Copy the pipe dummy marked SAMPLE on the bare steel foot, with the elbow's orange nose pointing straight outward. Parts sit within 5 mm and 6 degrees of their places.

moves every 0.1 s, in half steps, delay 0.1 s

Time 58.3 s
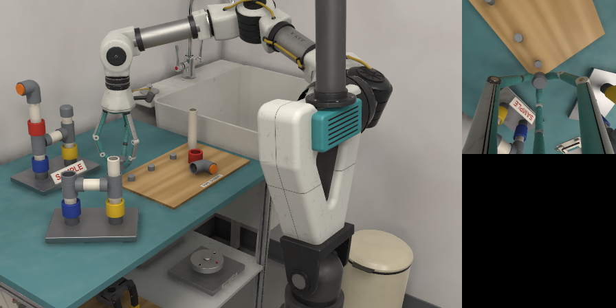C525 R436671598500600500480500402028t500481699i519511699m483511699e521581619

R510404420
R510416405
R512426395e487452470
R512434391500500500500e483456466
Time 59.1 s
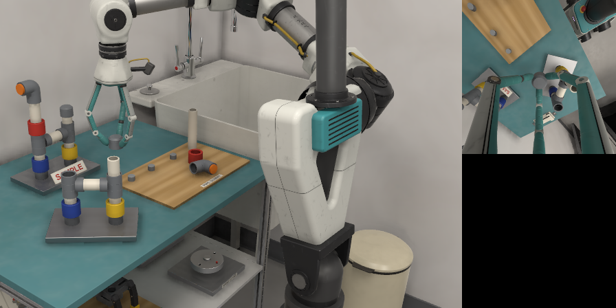C525 R440642563499600501480500402028t500481699i519511699m483510699e517561607

R511462399
R511478415t500512496i486492495m517490494
R507498442
R503510467
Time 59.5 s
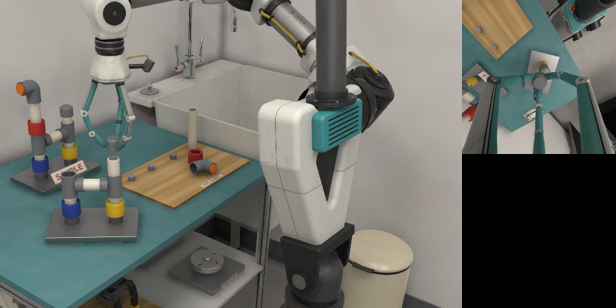C525 R441638548499600501480501402028t500481699i519511699m483511699e513557600

R502510486
hold
hold
hold
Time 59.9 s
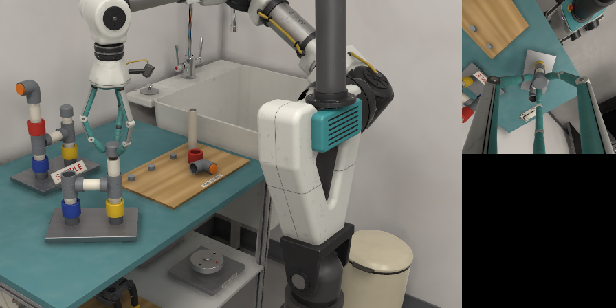C525 R442639546500600500480500402028t500481699i519511699m483511699e512558600

R499506496498500502500
R499512496
R502520498
R502522498
R502524498
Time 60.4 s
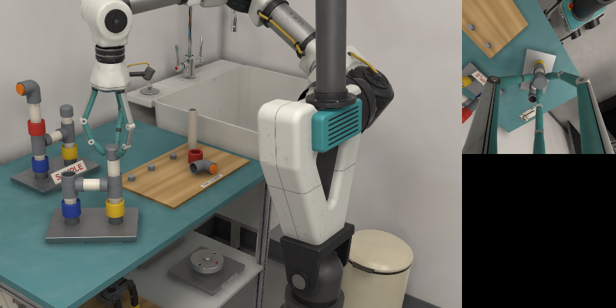C525 R441641546499600500480499402028t500481699i519511699m483511699e513559601

R499522496
R499520496
R500518498
R502512498
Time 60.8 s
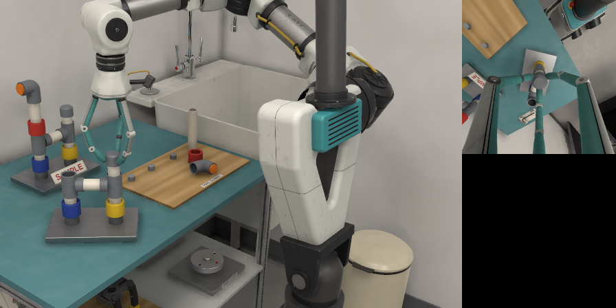C525 R441646546499600499480499402028t500481699i519511699m483511699e511561601

hold
Rt500512496i484491495m518488493
Rt500514496i482490494m520487492
Rt500516495i480489493m522486491
Rt500513496i484491494m518489493
R500500498t500504499i495497499m506496498
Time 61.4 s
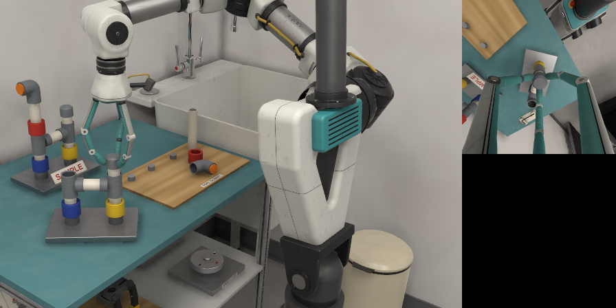C525 R441647546498600499480499402029t500481699i519512699m482511699e511561601

R500496498t500499500i501500500m499500500
R500494498t500499500i501501500m499501500
R502486498t500498500i501501500m499501500
R502466502t500498500i502501500m498501500
R506448511t500494500i505502500m495503500
R517446546t500492500i506503500m493503500
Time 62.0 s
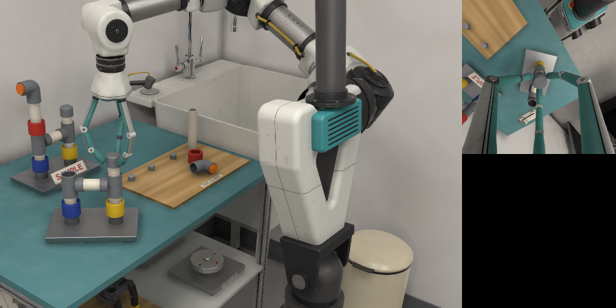C525 R442644546499600499480499402035t500478699i522513699m480513699e513559601

R531458582t500493501
R541480613m497501500
R545496625
R544508627t500499500
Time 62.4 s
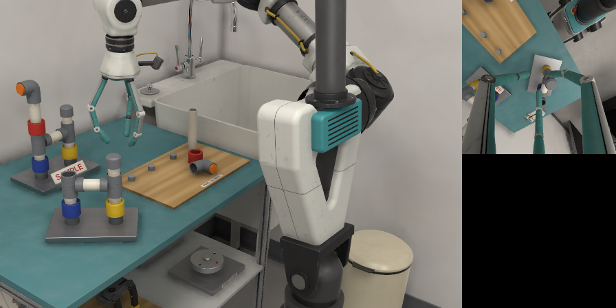C525 R446637558498600499480499402049t500469700i527516699m474516700e521558608

R543514625e578522559
R543516623
R543514623
R543514625502500498500
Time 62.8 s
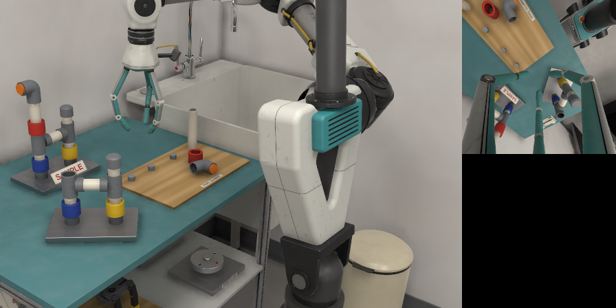C525 R455640584498600499480499402050t500468700i527516699m473516700e539563621

R545514625
R543516625
R543514625e565528531
R543514625e562524525
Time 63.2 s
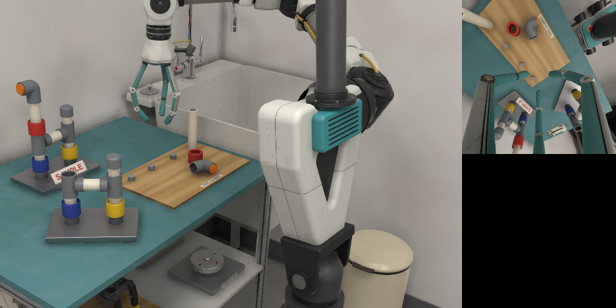C525 R462643603499600499480499402050t500468700i527516699m473516700e549567627

R543514625e560522521
R545514623
R543514625
R545516625
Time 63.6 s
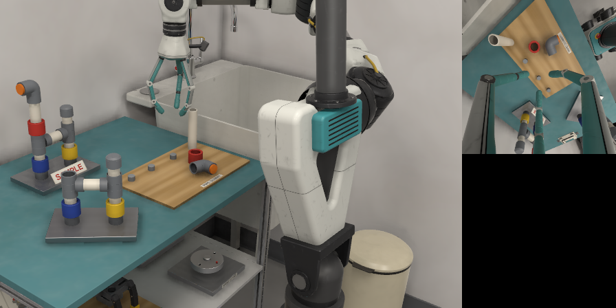C525 R470645626499600499480499402050t500468700i527516699m473516700e560571631

R543518621
R539518607502500498500
R531518586
R521518558
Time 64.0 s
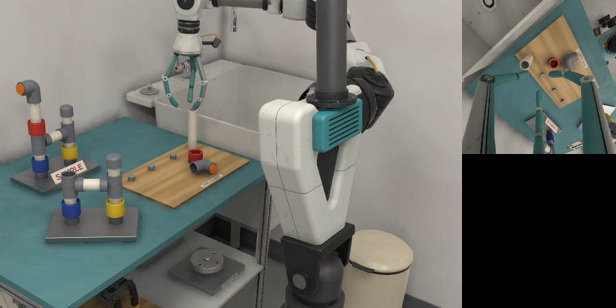C525 R477649647499600499480499402050t500468700i527516699m473516700e566576633

R511518533
R506510513
hold
hold
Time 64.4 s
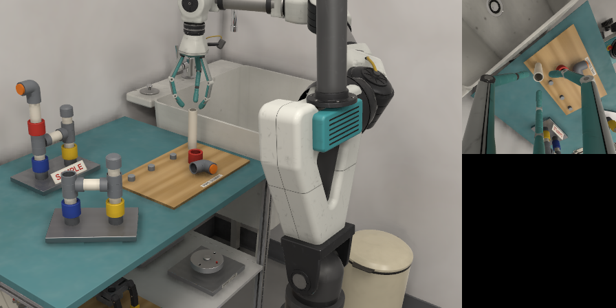C525 R480652656500600499480499402050t500468700i527516699m473516700e567579634

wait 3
R499496496
hold
hold
R499526496t500506500i496497500m505497500
R499554496t500511500i491494500m510494500
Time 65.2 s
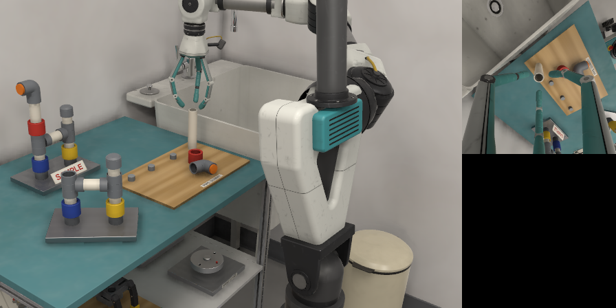C525 R480652656500600500480500402050t500468700i527516699m473516700e567579634

R500562498t500512500i490494500m510494500e495520505
R500544498t500506500i490495500m504497500e496512503
R499518496t500505498i494497498m506496498e496510503
Rt500502500i499500500m502499500e498510502
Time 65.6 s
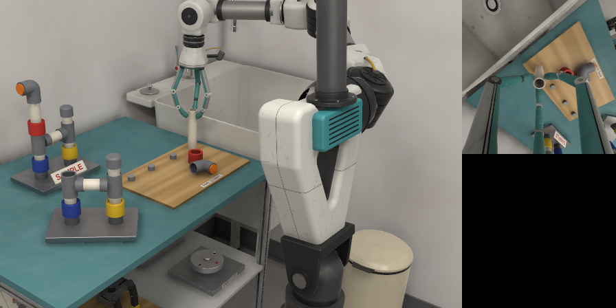C525 R480661656500600500480500402025t500481700i516509699m483510700e567581634

Rt500503499i496498499m504498499
Rt500510497i486492496m513493496
R501498496t500516494i478487491m520488491
hold
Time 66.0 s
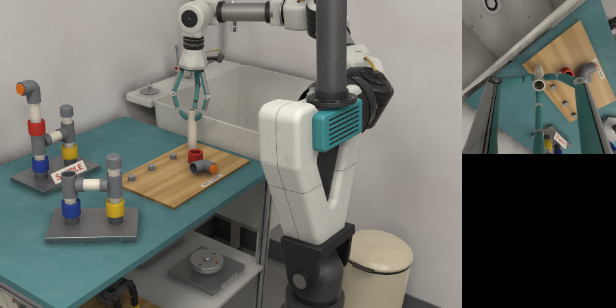C525 R480662656500600500480500402021t500483699i514509699m485509699e567582635

Rm520489492
R501488496
R499472496t500514496
R491452479
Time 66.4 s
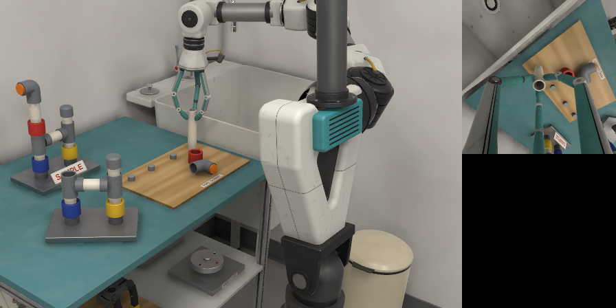C525 R480662656500600500480500402020t500484698i514508699m485509699e567581634

R474440449
R457440417
R446448399
R441458390
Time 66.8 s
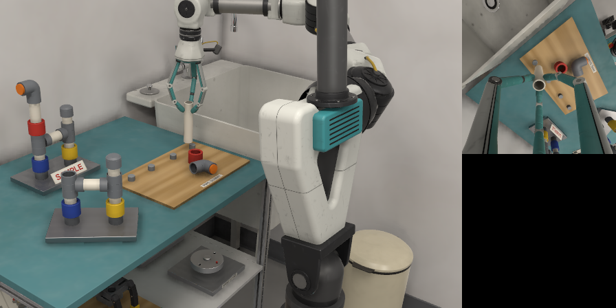C525 R476654649500600500480500402020t500483698i514508699m485509699e565578633

R440464388e449470481
R440468386
R440468388
R440468388
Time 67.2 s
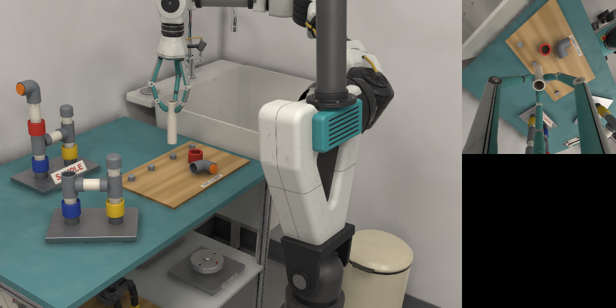C525 R466647630500600500480500402020t500483698i514508699m485509699e555572630

R440468388
R440468386498500502500
R440468386
R440468386
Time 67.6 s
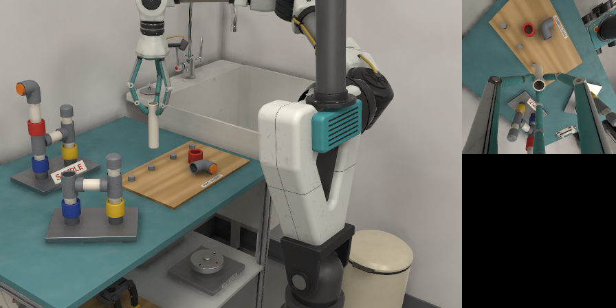C525 R454642609500600500480500402020t500484698i514508699m485509699e540567624

R440468388
R440468388e430476450
R440466388
R440466386
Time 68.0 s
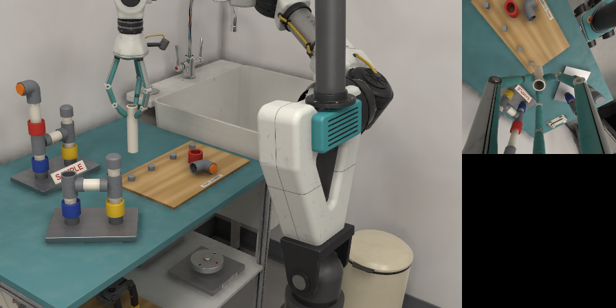C525 R443636589500600499480499402020t500484698i514508699m485509699e527562615

R440468386
R440470388498500502500
R440468388
R442468387
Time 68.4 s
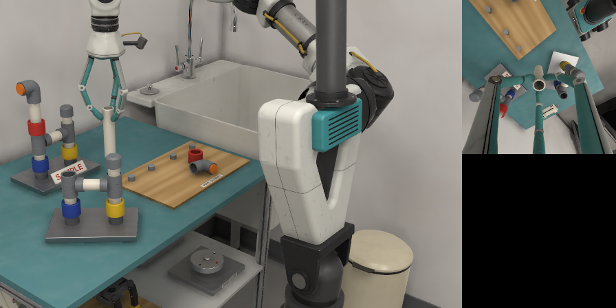C525 R432631570499600499480499402020t500484698i514508699m485509699e514560603

R440470388
R443476393
R451484406
R465492428
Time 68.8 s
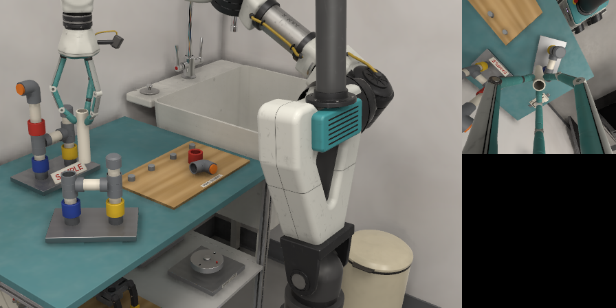C525 R421626551499600499480499402020t500484698i514508699m485509699e502559588

R477500453
R488504474
hold
hold
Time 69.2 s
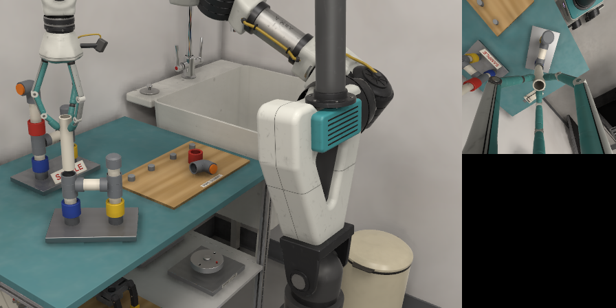C525 R417627544499600499480499402020t500484698i514508699m485509699e498560583

hold
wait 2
R502500498
hold
hold
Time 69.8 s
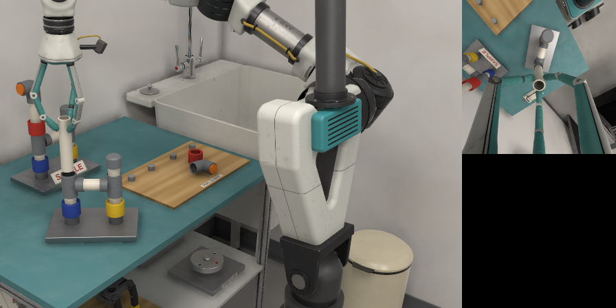C525 R417627543499600499480498402020t500484698i514508699m485509699e499560583

hold
R500504498
R500512498500500498500
R500518498
R502522498i478489491m519489493
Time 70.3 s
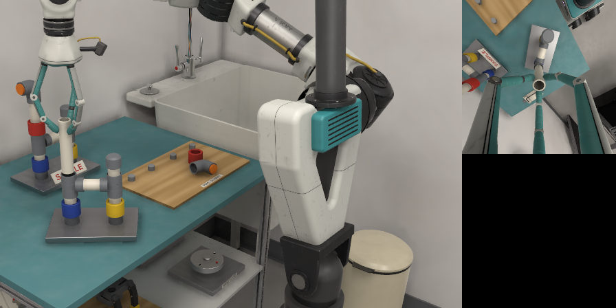C525 R417629544499600498480498402020t500484698i514508699m485509699e498561584

R502522498
R502524498
R500522498
R499520496
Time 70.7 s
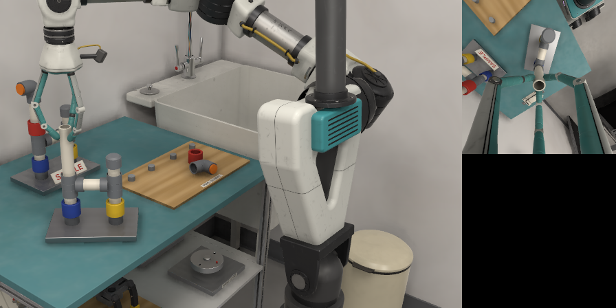C525 R417633544499600498480498402020t500484698i514509699m485509699e498563585

hold
hold
Rt501515495i477486490m522487491
Rt501516495i476485489m523487490
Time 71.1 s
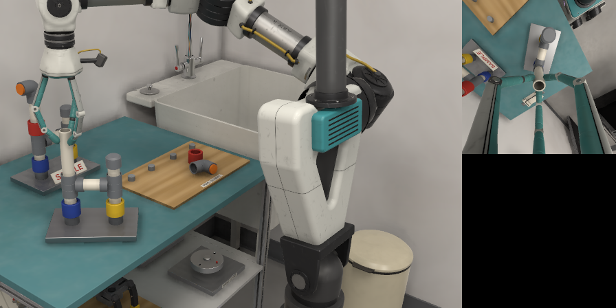C525 R417634543499600498480498402020t500484698i513509699m485508699e498563585

Rt501516495
Rt500512496i482489492m518490493
Rt500504499i494496498m506497498
R500498498t500499500i500501500m499500500
R500496498t500499500i501501500m499501500
R502488498t500498500i501501500m499501500
R502466498t500498500i502501500m498501500
R504442501502498500500t500495500i505503500m495503500
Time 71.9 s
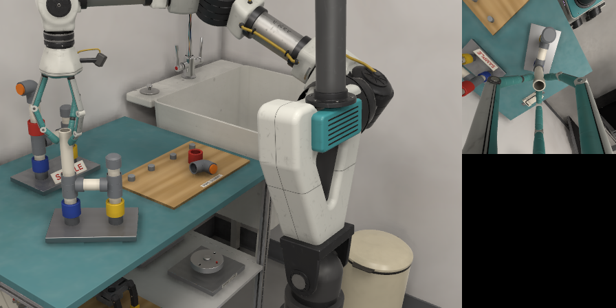C525 R417633544500600498480498402026t500481699i516510699m483510699e498563584

R520430523502494500500t500489500i510506500m490505500
R540436549502490500500t500484501i514507501m487507501
R558468576500488500500i511506501m490506501
R571508592500488500500i507503500m494504500e568492587
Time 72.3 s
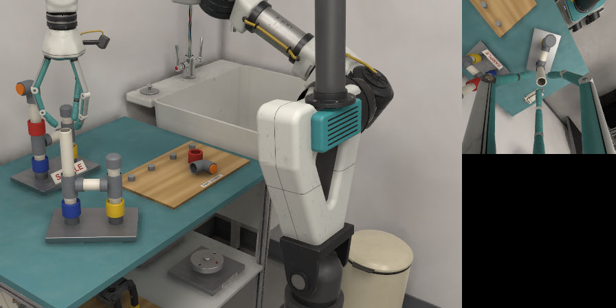C525 R421623549499600499484499401054t500466699i528517700m471516700e504558589

R576540598500488498500t500498500e571510594
R576552600500486498500
R575556596500486498500
R573556596502486500500
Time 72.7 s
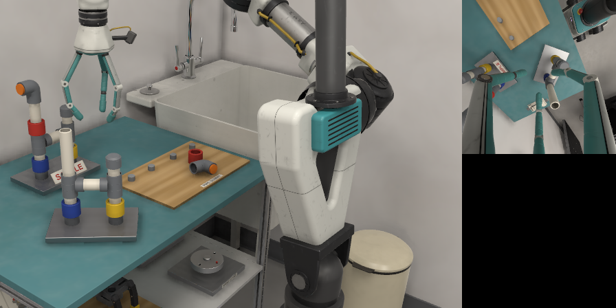C525 R434629566499600499492499400063t500462700i533519699m467519699e518560606

R573558594502488500500
R573558594502488500500
R573558594500488498500
R573558596500486498500
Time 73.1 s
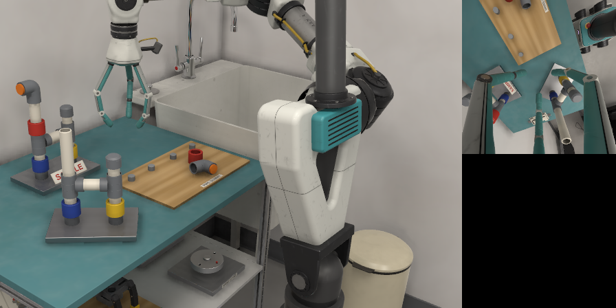C525 R447639584499600499500499400063t500462700i533519699m467519699e532566619

R573556596502486498500e585534554
R573556596502486500500
R573556594502488500500
R573556596502488500500
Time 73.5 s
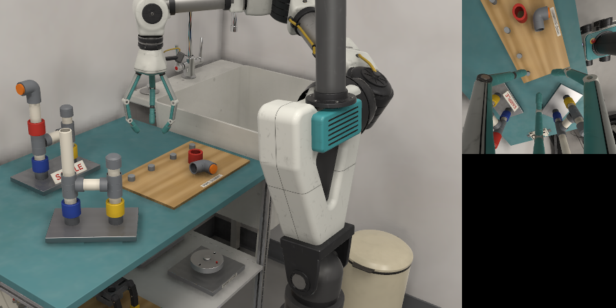C525 R460650601499600500508500400063t500462700i533519699m467519699e547572628

R573556596502488498500
R573558594502486498500
R571560592500486500500e581542524
R568564589500488500500e574540519
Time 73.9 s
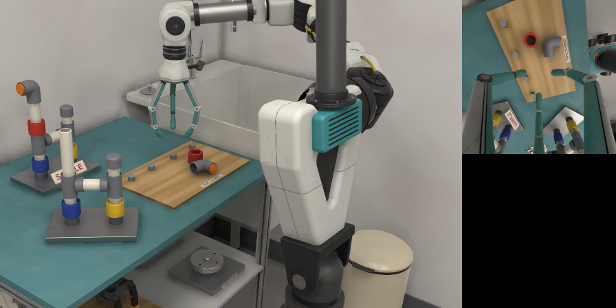C525 R473660618500600500516500401063t500462700i533519699m467519699e562580634

R558562576502490500500
R545560556502490500500
R527548534
R515534516502496500500
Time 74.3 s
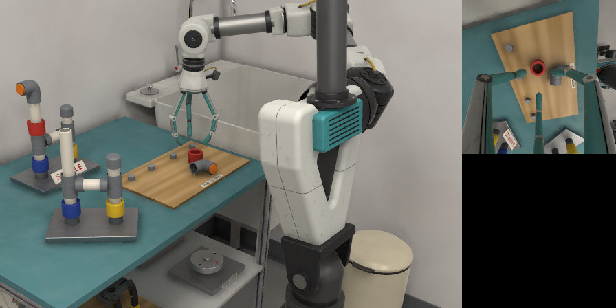C525 R482670630500600500522500402063t500462700i533519699m467519699e570584635

hold
hold
hold
hold
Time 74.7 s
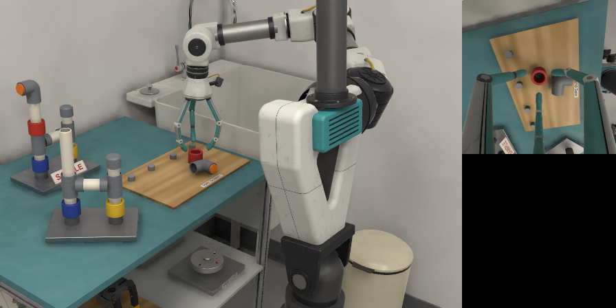C525 R484675633500600500523500403063t500462700i533519699m467519699e572586636

R500498498
R500502498t500503500i498499500m502499500
R500520498t500508500i493496500m507496500
R501540496t500512500i490494500m510494500
R501544496t500512500i490494500m510494500
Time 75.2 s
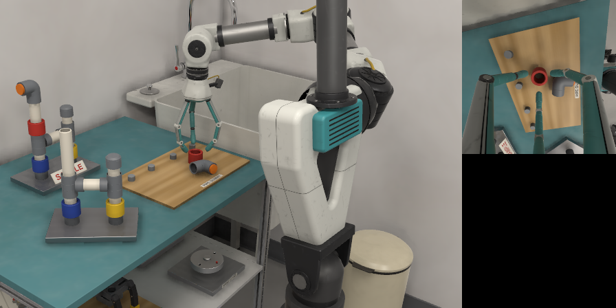C525 R484678633500600500523500403047t500471700i526515699m473515700e571588636

R500536498t500502499i497499499m503498499
Rt500508498i490495498m510494498
R502508498t500514496i482490494m518490494
Rt500518495i477487492m523487492
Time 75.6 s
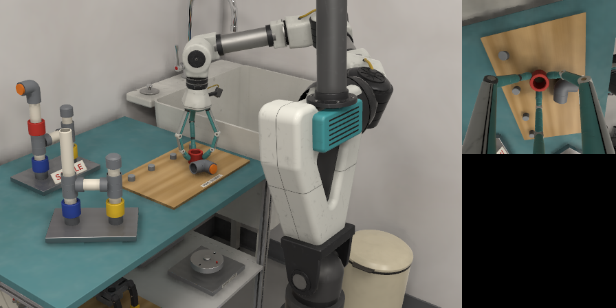C525 R484683633500600500523500403035t500477699i521512699m479512699e571590636

hold
hold
R499476496
R497450494
R487414480e499466494
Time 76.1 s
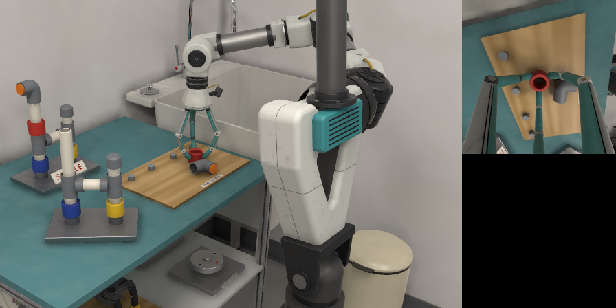C525 R484680633500600500523500403035t500477698i521512699m479512699e571589636

R476394461e482454491
R458392440e462452488
R444404422e443454484
R434420409e428458481
